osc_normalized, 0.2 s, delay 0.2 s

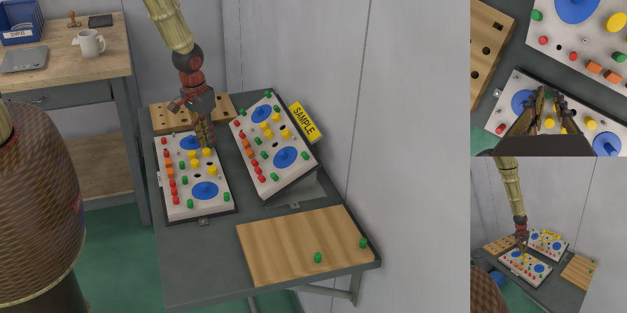R 499 327 61, 11 9 -99, 64 -77 0, 21. Base. Camera 547 -825 848, 2 80 -60, 100 -6 -4

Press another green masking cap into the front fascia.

[0.073, -0.154, 0.104, -0.008, 0.007, 0.001, 0.60, 0.000, 0.000, 0.000]
